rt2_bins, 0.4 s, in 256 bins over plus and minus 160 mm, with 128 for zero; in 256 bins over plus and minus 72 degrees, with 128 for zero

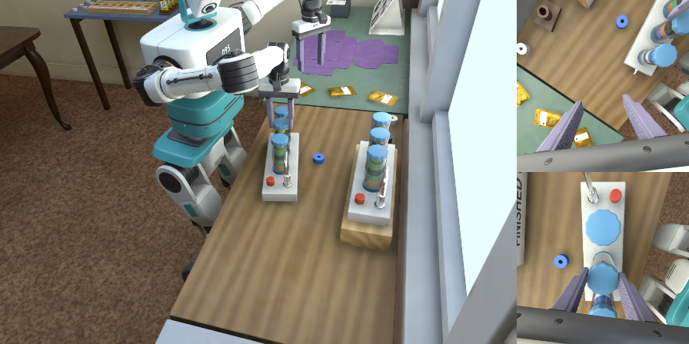R 311 32 171, 0 1 -100, -98 -22 0, 54. L 319 286 273, 0 0 -100, -57 -82 0, 74. Base. Camera 795 -985 946, -38 65 -66, 89 45 -7

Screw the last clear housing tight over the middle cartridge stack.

0 128 128 128 128 128 49 167 128 128 128 128 128 128 107 128 128 128
